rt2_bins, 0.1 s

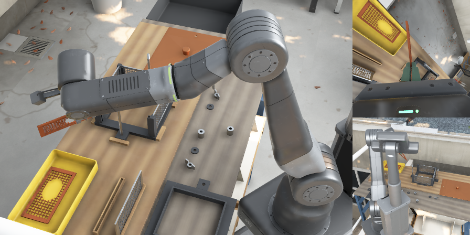R 468 -429 1083, -3 -40 -91, -7 -91 41, 3. Camera 689 357 1894, -37 -57 -73, -83 55 -1

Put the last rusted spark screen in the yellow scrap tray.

0 139 131 125 121 127 142 255
